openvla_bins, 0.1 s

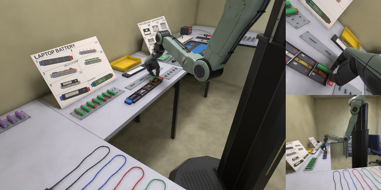R 80 -133 1195, 30 82 48, -72 -14 68, 4, tips 19 40 148, 21 72 150, 8 54 76, -14 51 68. Base. Camera 1334, -2 -84 -54

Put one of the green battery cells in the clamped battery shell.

128 130 129 128 128 128 0 128 128 128 128 128 128 128 128 128 128 128 128 128 128 128
